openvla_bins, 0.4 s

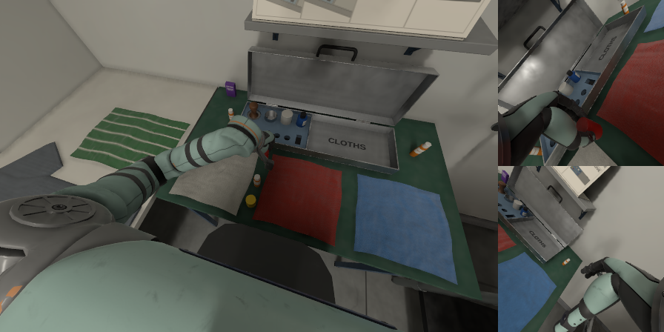R 516 74 186, 4 47 88, 29 -85 44, 81, tips 13 -10 103, 18 89 104, 3 90 105. L 54 -45 546, 4 47 88, -56 74 -38, 21, tips 13 -22 104, 18 -55 105, 4 -56 105. Base. Head 17 54. Camera 543, -4 -47 -88

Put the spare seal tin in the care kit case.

128 128 128 128 128 128 255 128 128 128 128 128 128 128 128 128 120 86 144 127 121 112 18 128 127 128 128 128 128 128 128 128 128 128 128 128 128
